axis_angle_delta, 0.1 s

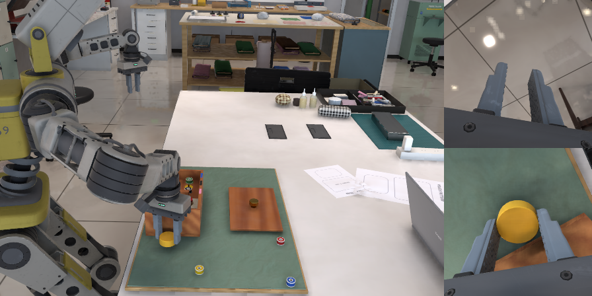R 295 -264 47, 0 0 -100, -74 67 0, 42. L 343 541 204, 0 0 -100, -91 -42 0, 25. Base. Camera 110 -1136 693, 32 85 -41, 94 -34 3

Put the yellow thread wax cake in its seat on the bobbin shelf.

right position: 0.0 0.3 3.6; rotation: -0.05 0.44 0.89 1.1; gripper: 3.8
left position: 0.0 0.0 0.0
base: 0.0 0.0 0.0
